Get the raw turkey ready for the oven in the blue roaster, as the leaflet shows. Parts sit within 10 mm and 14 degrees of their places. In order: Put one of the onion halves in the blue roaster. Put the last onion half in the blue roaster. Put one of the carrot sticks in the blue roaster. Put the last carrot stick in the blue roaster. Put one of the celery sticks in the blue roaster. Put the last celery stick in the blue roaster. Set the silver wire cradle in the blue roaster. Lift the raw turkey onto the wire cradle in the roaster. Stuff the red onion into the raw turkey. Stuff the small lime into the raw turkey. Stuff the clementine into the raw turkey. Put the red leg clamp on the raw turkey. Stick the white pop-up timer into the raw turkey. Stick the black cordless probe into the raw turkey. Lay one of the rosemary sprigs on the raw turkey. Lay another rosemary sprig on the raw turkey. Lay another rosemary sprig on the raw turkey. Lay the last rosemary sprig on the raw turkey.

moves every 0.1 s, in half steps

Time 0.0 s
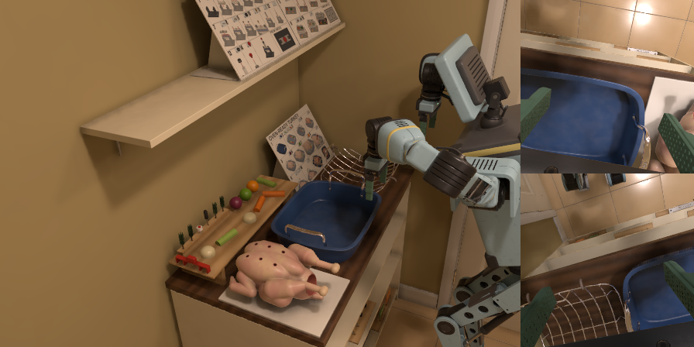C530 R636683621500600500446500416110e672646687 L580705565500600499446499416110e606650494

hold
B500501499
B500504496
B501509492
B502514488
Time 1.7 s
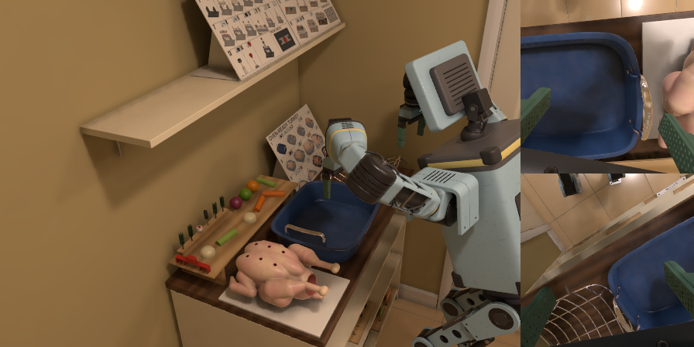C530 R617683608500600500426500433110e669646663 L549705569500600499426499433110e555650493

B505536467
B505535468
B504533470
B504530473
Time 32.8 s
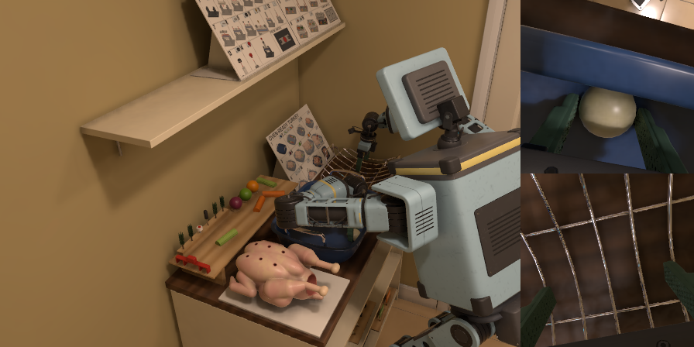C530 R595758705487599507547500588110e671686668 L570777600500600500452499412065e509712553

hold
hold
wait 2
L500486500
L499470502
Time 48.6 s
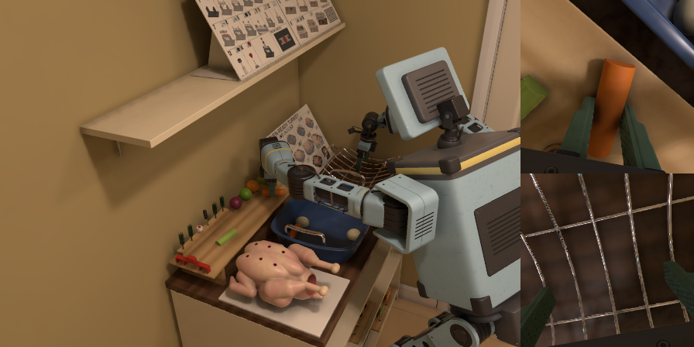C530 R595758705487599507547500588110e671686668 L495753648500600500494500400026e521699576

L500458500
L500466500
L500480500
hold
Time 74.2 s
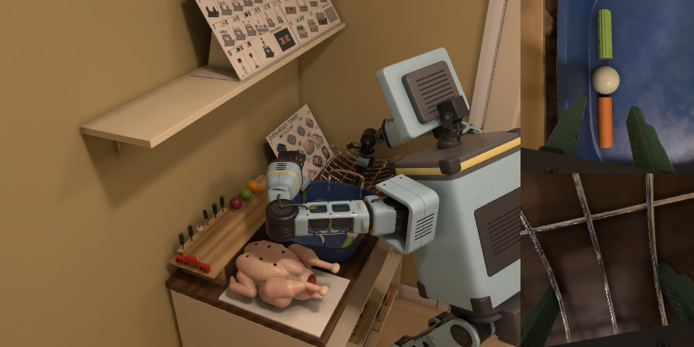C530 R594776704487599507546500589095e667697668 L519739613514593533571513431042e502697520

R502472504500500500490 L454468403488524509500
R502450507502500501490 L455468402488522509500
R502432504 L455466402490522510500
R502416504 L454468403489522511500
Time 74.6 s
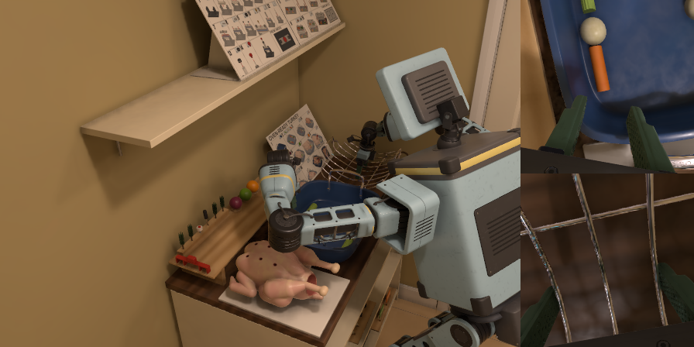C530 R595766705487599507546500589095e669692669 L509732592512596523558512419042e504695505

R500404503 L454468403487522510500
R499394502 L454468403488522509500
R498390499 L452468402488522509500
R501398498e505448491 L452468402487522510500
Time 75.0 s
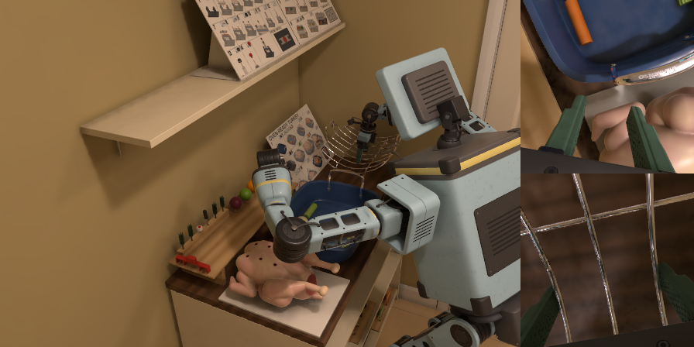C530 R594744705487599507546500589095e671682668 L499725571509599514543508410042e508694493

R500410500e500454490 L451466403487522510500
R500434500e498470493 L451468403488522509500
R498458499e495484496 L455470409490520510500
R500474500e498488499 L467476431492514507500
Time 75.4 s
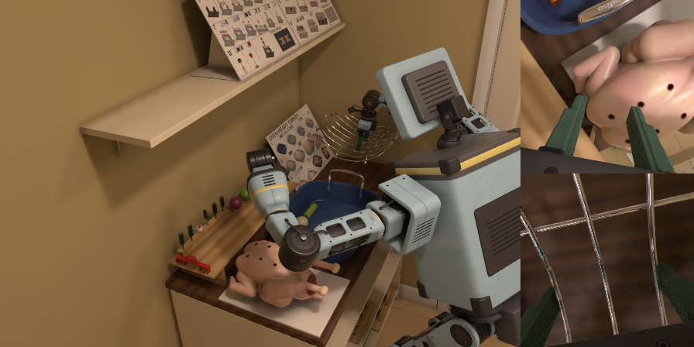C530 R594732705487599507546500589095e671675666 L489717552504600505529504404042e512694484

Re498496499 L481488460495508504500
L487492475495506504500
L487492475495506504500
L487490475498506503500
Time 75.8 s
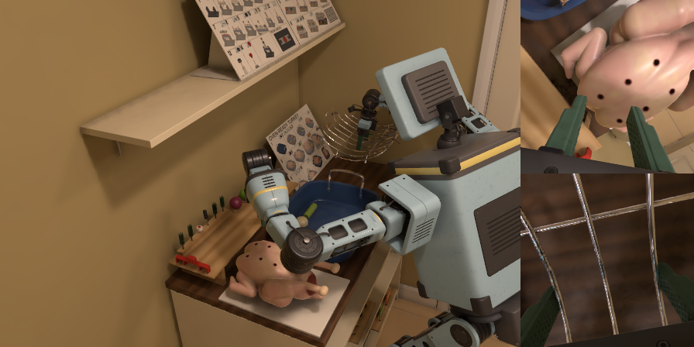C530 R595732705487599507546500589095e671674666 L486715546502600502524501403042e513694481

L487492475498504503500e509496489
L487490475498506503500
L487490475498506503500
L494494482496504502500
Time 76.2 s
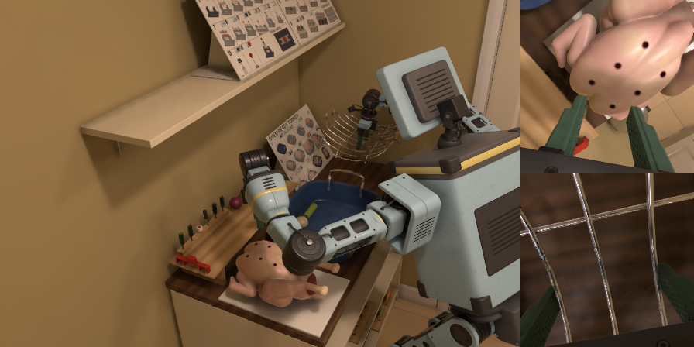C530 R595732705487599507546500589095e671674666 L484713541500600500520500402042e514694479

hold
R500494500 L500500500500500500500
hold
hold
Re501514506
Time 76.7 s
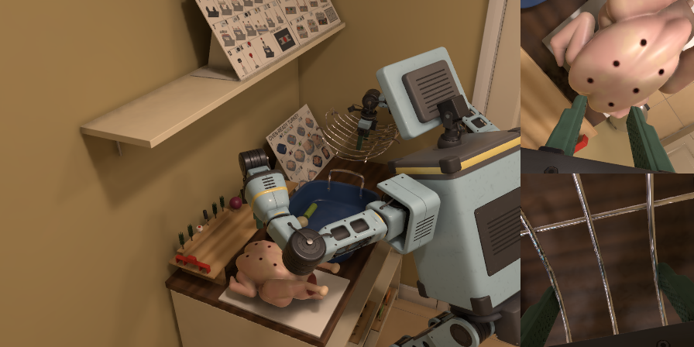C530 R595732705487599507546500589095e671674666 L484713541500600500520500402042e515693479

Re505528509
Re505530509
Re504530508
Re505532506
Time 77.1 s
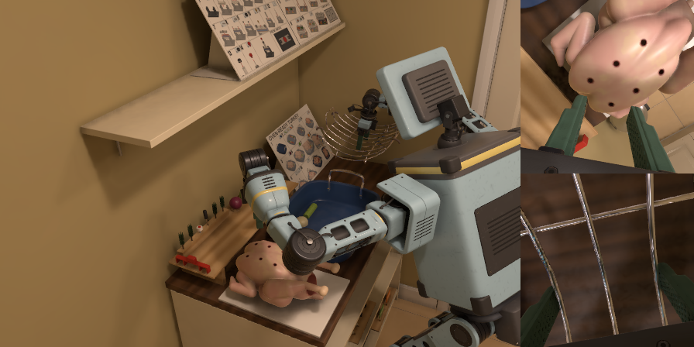C530 R594732705487599507546500589095e672680668 L484713541500600500520500402042e515693479

Re499536507
Re499530504
Re498530503
R496496492
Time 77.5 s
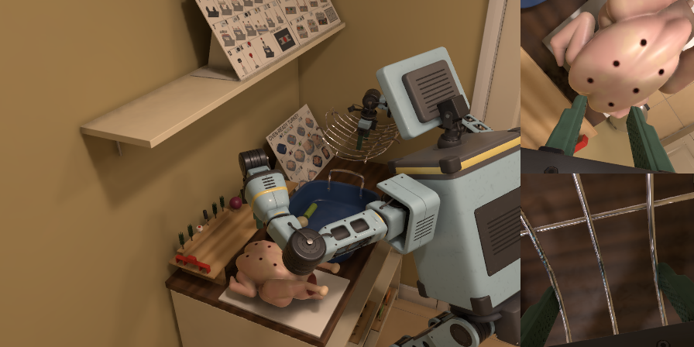C530 R595732705486599507546500589095e672688669 L484713541500600500520500402042e515693479

R490498480
R481496462500500500500
R470496444
R460498428
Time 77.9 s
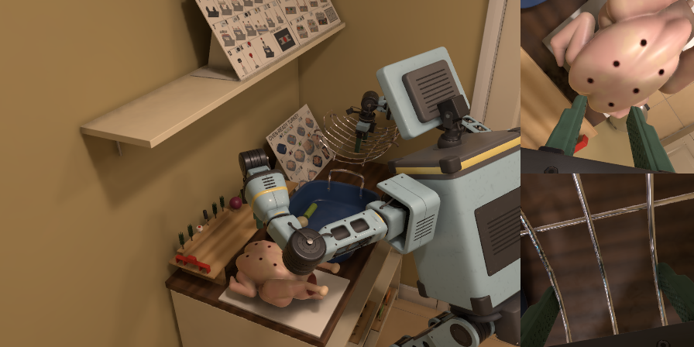C530 R591732698487599507547500588095e671689669 L484713541500600500520500402042e515693479

R454498419
R454498416
R454496413
R454496413
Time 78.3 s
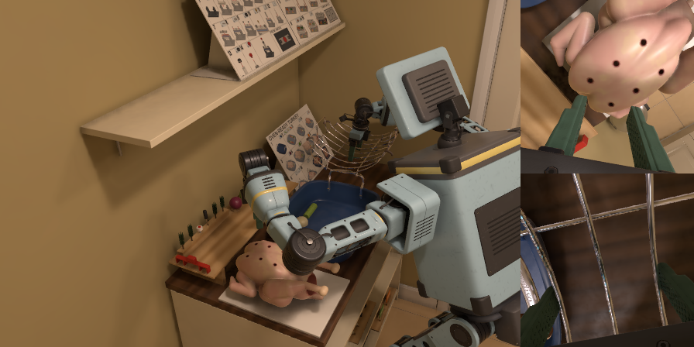C530 R581733680487599507547500588095e665688667 L484713541500600500520500402042e515693479

R454496413
R454498413
R452498415500500500500
R452498415
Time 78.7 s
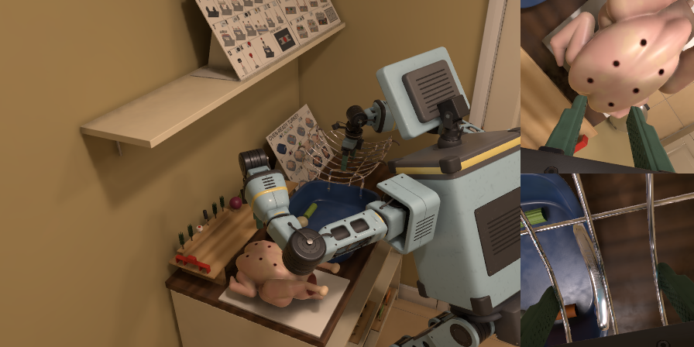C530 R571733662487599507547500588095e655688663 L484713541500600500520500402042e515693479

R452496415
R454496413
R454496413
R454498413
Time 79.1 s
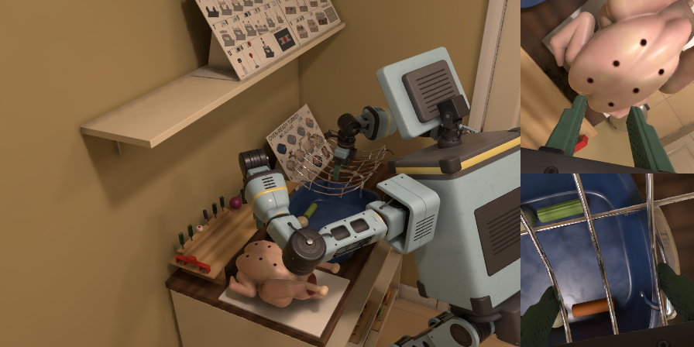C530 R561733643487599507547500588095e644687655 L484713541500600500520500402042e515693479

R452498415
R454498416
R455498414499500502500
R457510421
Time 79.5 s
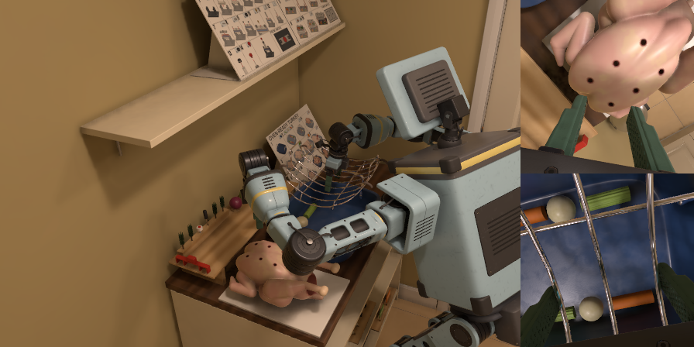C530 R552734627487599507547500588095e632687645 L484713541500600500520500402042e515693479

R472514448
R489510479
hold
hold
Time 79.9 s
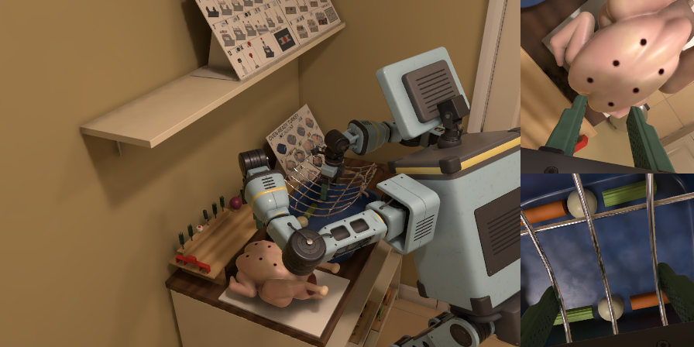C530 R547737617487599507547500588095e628688640 L484713541500600500520500402042e515693479

hold
hold
R503496500
R503496502 B500500501
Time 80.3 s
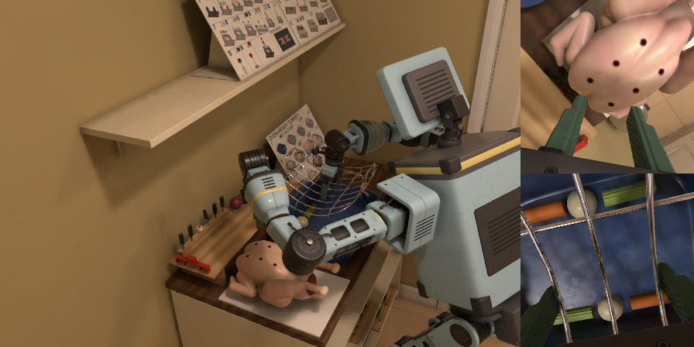C530 R548737618487599506547501588095e628688640 L484713541500600500520500402042e515693479

R505494504500502500500 B500500503
R506494505 B500501504
R507496508500502500500 B500501505
R510496510500502500500 B500501506
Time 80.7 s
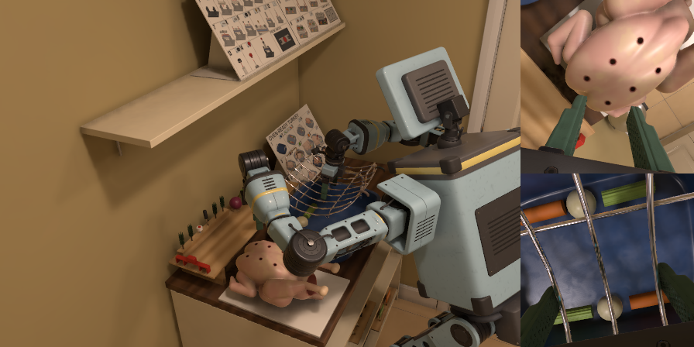C530 R548737618487599506547501588095e628688641 L483713539500600500521500402042e515693477

R511496512500504500500 B500501508
R514494514500504500500 B500502509
R514496514501504498500 B500502510
R514496517501504498500 B500502511
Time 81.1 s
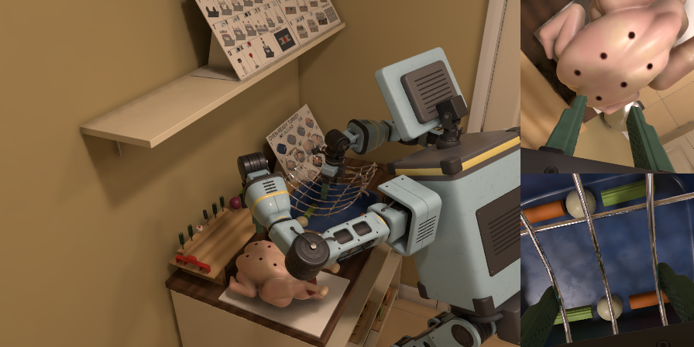C530 R548737618487599506548501588095e627688643 L483713535500600500523500403042e516693473

R517496520500506500500 B499502513
R521496521500506500500 B499503514
R523496523500506500500 B500503515
R523496523500506500500 B500503515
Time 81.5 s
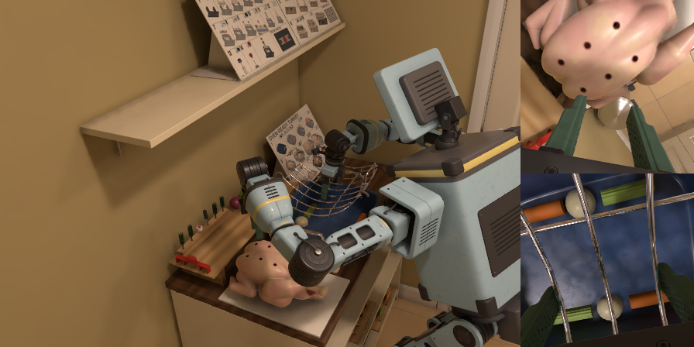C530 R548737618487599507548500588095e626688646 L483713527500600500528500404042e518693467

R522496526500506500500 B500503516
R525496529500506500500 B500503518
R528494529500506500500 B500503519
R527496529500508500500 B499504520
